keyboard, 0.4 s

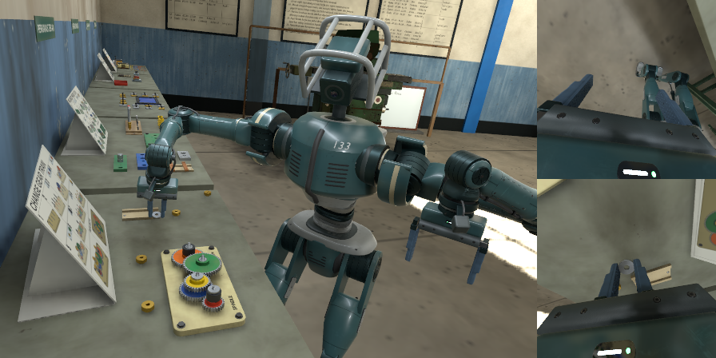R -290 530 1063, -10 96 26, -98 -5 -20, 25. L 391 399 675, 1 100 1, -83 0 56, 110. Base. Camera 607, 3 34 94, 100 -10 0

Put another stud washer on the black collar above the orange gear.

R> d57 r11 s66 k9 q1 l4 x9
